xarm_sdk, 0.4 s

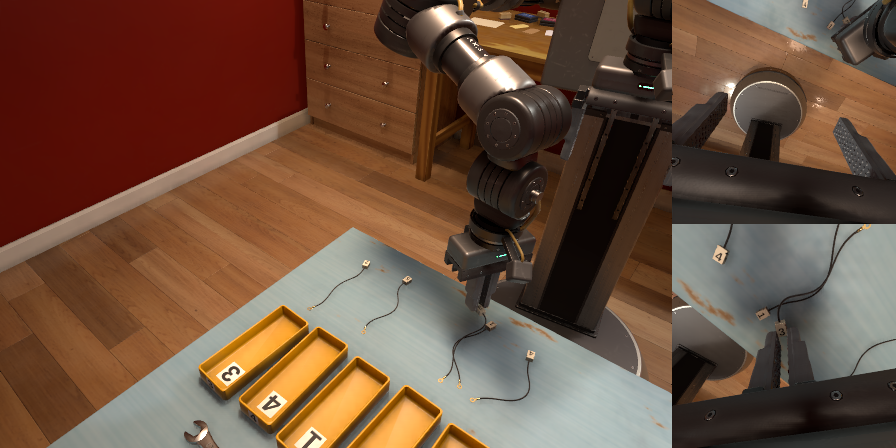R 565 -116 51, 1 0 -100, 78 -63 0, 9. L 457 -8 269, 0 0 -100, 0 -100 0, 110. Camera 1110 -19 586, -67 -43 -61, -54 84 -1
right.set_servo_cartesian([565.3, -116.5, 51.3, 179.8, -0.3, 51.1])
right.set_gripper_position(70)
left.set_servo_cartesian([457.2, -8.0, 268.6, -180.0, 0.0, 0.0])
left.set_gripper_position(850)

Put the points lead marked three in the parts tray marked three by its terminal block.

right.set_servo_cartesian([589.2, -143.0, 134.3, 180.2, -0.1, 49.4])
right.set_gripper_position(0)
left.set_servo_cartesian([457.3, -8.0, 268.6, -180.0, 0.0, 0.0])
